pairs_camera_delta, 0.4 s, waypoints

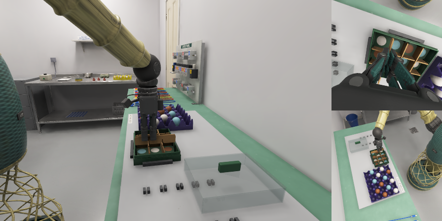R -60 87 606, -1 95 30, -17 -29 94, 2. Base. Camera 355, 0 -95 -30

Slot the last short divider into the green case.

position x=+0 y=+9 z=+3 rotation rx=+0.1 ry=-0.1 rz=-0.2 grip=-2
